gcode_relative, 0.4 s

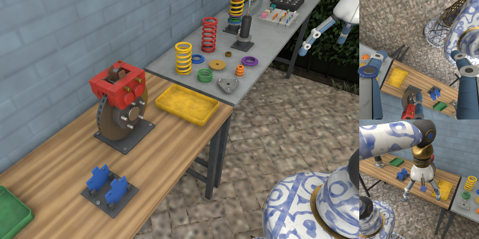R 229 -244 422, 3 0 -100, -1 100 0, 142, tips 0 -79 147, 69 40 147, -69 40 147. Base. Camera 211 469 780, 41 -58 -70, -83 -56 -2

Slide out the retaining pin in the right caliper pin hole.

G91 G1 X54.7 Y32.1 Z-21.0 A-0.1 B-15.4 C0.8 S111.0
M100 (thumb) 0.0 10.4 0.2
M100 (index) -12.4 -6.8 0.3
M100 (middle) 12.4 -6.8 0.4
